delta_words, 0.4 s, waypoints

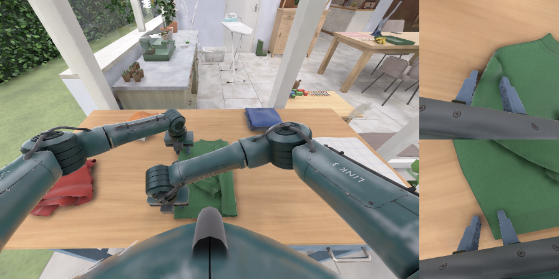R -118 530 218, 0 99 14, 100 0 1, 30. L -120 528 458, 1 98 17, 100 -1 0, 39. Base. Head 0 45. Camera 1365, 0 70 71, 100 0 0

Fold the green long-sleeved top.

R right 5 down 1 tipaway 0 close 12 L right 5 down 1 close 16 B500500500 E500500
